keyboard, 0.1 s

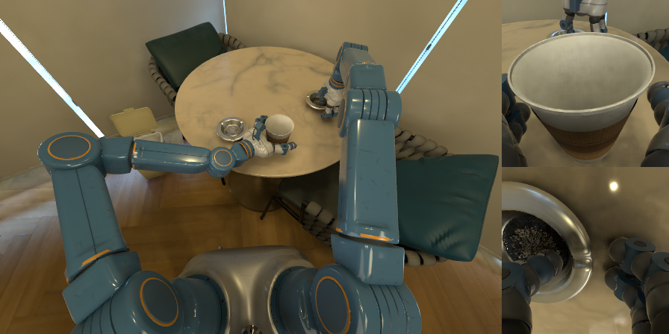R 290 555 636, -3 99 14, 18 14 -97, 37, tips 0 -31 116, 15 29 117, -15 29 117. L 81 506 450, 76 18 63, 64 0 -77, 106, tips 0 65 116, 15 -64 117, -15 -64 117. Camera 1330, 0 84 54, 100 0 0

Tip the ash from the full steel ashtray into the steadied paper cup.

R> x4 thumb 0 4 0 index 0 -7 -1 middle 0 -6 -1 L> x7 thumb 0 -6 -1 index 0 6 0 middle 0 6 0
